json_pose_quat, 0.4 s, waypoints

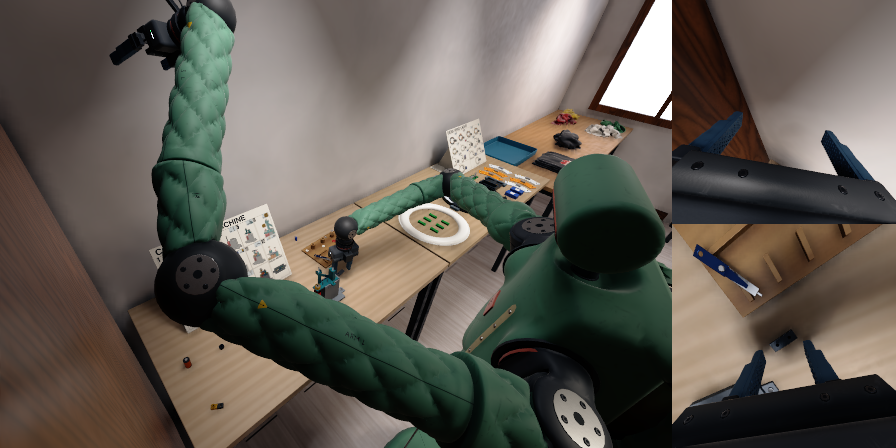R 645 -283 32, 1 0 -100, -57 -82 0, 53. L 1008 76 788, 87 18 -47, 7 -97 -24, 110. Base. Camera 297 570 950, 33 -73 -60, -89 -46 6
{"right": {"position": [0.645, -0.283, 0.032], "rotation": [0.001, -0.955, 0.297, -0.002], "gripper": 0.053}, "left": {"position": [1.008, 0.076, 0.788], "rotation": [0.121, -0.855, 0.030, -0.503], "gripper": 0.110}, "base": [0.000, 0.000, 0.000]}

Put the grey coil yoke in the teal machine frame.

{"right": {"position": [0.645, -0.283, 0.011]}, "left": {"rotation": [0.120, -0.856, 0.030, -0.503]}}
